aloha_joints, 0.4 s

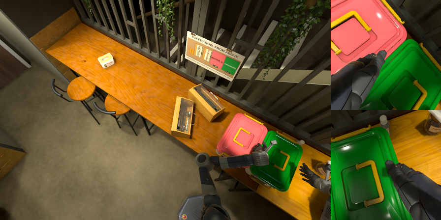R joints 23 63 -39 80 54 -104 85, 569 -93 284, -16 72 -67, 66 -43 -62, 30, tips 55 104 74, 27 143 97, 5 154 102, -18 144 97, -40 123 85. L joints 30 67 -59 94 53 -86 130, 582 51 299, 28 -80 -52, -46 -59 66, 30, tips 55 -104 74, 27 -144 97, 5 -153 102, -17 -145 97, -40 -123 85. Torso joints 826. Base. Camera 84 434 1391, 32 27 -91, 58 -81 -4
[0.524, 1.171, -1.036, 1.642, 0.930, -1.508, 2.274, 0.31, 0.055, -0.104, 0.074, 0.027, -0.144, 0.097, 0.005, -0.153, 0.102, -0.017, -0.145, 0.097, -0.040, -0.123, 0.085, 0.404, 1.101, -0.686, 1.402, 0.941, -1.807, 1.477, 0.31, 0.055, 0.104, 0.074, 0.027, 0.143, 0.097, 0.005, 0.154, 0.102, -0.018, 0.144, 0.097, -0.040, 0.123, 0.085, 0.826, 0.000, 0.000, 0.000]

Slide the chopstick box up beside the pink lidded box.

[0.700, 1.111, -0.997, 1.743, 0.999, -1.536, 2.214, 0.31, 0.056, -0.103, 0.075, 0.027, -0.144, 0.097, 0.004, -0.153, 0.103, -0.017, -0.144, 0.098, -0.040, -0.122, 0.085, 0.399, 1.223, -0.803, 1.258, 1.133, -1.857, 0.973, 0.31, 0.056, 0.104, 0.075, 0.027, 0.143, 0.097, 0.004, 0.153, 0.102, -0.018, 0.145, 0.098, -0.040, 0.123, 0.085, 0.826, 0.000, 0.000, 0.000]
